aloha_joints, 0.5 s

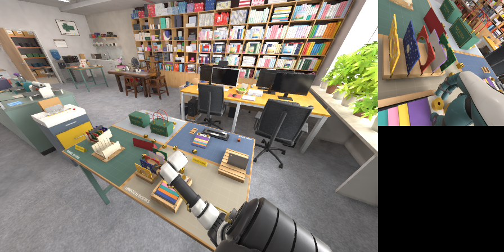R joints 7 16 106 -2 -80 28, 469 -353 77, 0 -1 -100, 90 -44 0, 33, tips 15 23 124, 24 71 126, 6 71 125, -10 40 62, -22 40 57. Torso joints 428. Base. Head -46 32. Camera 55 -68 712, 59 -60 -54, -72 -70 0
[0.127, 0.276, 1.841, -0.026, -1.391, 0.496, 0.34, 0.015, 0.023, 0.124, 0.024, 0.071, 0.126, 0.006, 0.071, 0.125, -0.010, 0.040, 0.062, -0.022, 0.040, 0.057, 0.428, 0.000, 0.000, 0.000, -0.799, 0.564]

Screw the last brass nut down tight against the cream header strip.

[0.150, 0.627, 1.771, 0.919, -1.289, -0.431, 0.35, 0.015, 0.022, 0.124, 0.024, 0.071, 0.126, 0.006, 0.071, 0.125, -0.010, 0.040, 0.065, -0.022, 0.040, 0.059, 0.428, 0.000, 0.000, 0.000, -0.796, 0.564]
